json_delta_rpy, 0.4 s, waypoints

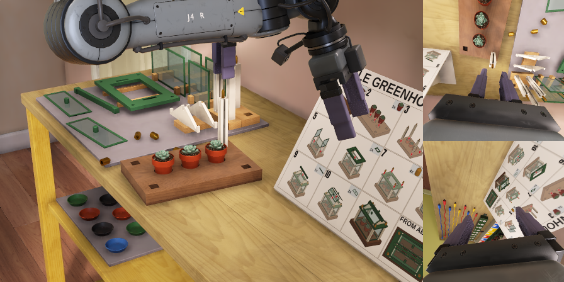R 405 -304 262, 32 -22 -92, 56 83 0, 94. L 288 132 208, 2 0 -100, -25 97 0, 30. Base. Camera -17 -1251 688, 18 89 -42, 98 -20 0

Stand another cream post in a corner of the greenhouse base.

{"right": {"position": {"x": 0.1, "y": 0.3, "z": -0.2}}, "left": {"position": {"x": 40.4, "y": 143.0, "z": -14.0}, "rotation": {"roll": 0.0, "pitch": 0.7, "yaw": 6.6}, "grip": 0.36}}
